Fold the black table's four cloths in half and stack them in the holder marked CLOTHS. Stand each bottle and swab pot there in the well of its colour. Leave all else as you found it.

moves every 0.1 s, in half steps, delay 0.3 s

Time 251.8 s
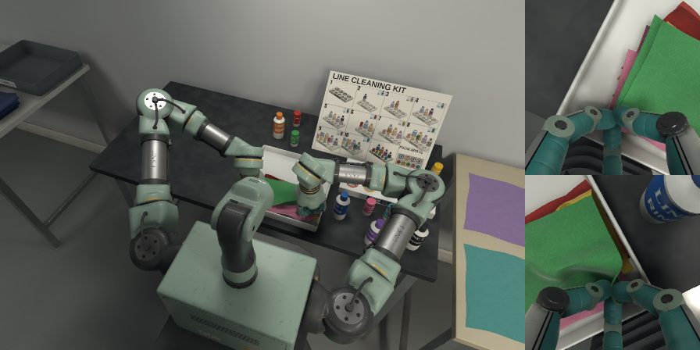C550 R540723402512598513517511402002t500491645i505504644m490506644e600665375 L492725418500598519578488561000t500508644i502497642m491495644e429641426

Rt500496500i505503501m496502501 Lt500504501m496498501
hold
R501496498t500501500 L501496498
R500490500 L501488498497500501500t500499500
R500482500497500501500 L500478500
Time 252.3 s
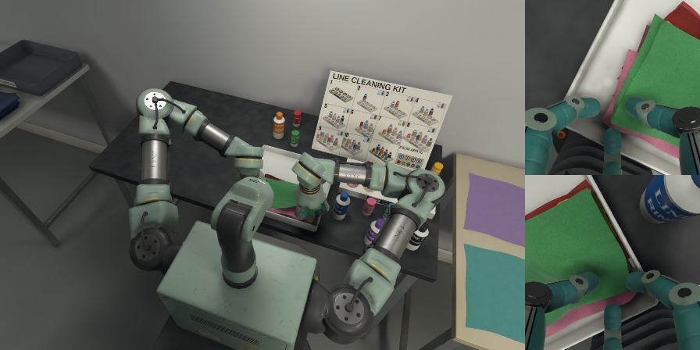C550 R540723402512598513517511402031t500476647i520512647m480512647e600665375 L492725418500598519578488561030t500524647i519489646m480489647e429641426

R500474500 L499466502497500503500
R499468497495500502500 L499460504
R500464500495500502500 L500454504497500501500
R500460500493500502500 L500452506497500501500
R499458502493500502500 L499450513
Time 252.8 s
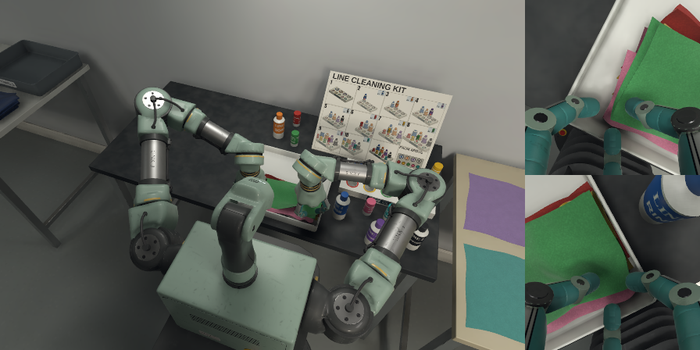C550 R540720402512599512517510402030t500477647i520512647m479511647e600664375 L492722418499598517578490562030t500523647i520489647m480489647e429640425

R499456502493500502500 L495452519
R497456503492502503500 L493454525
R495456502 L490454531503500499500
R490458503495502502500 L489456530
R490460503495500502500 L490458531
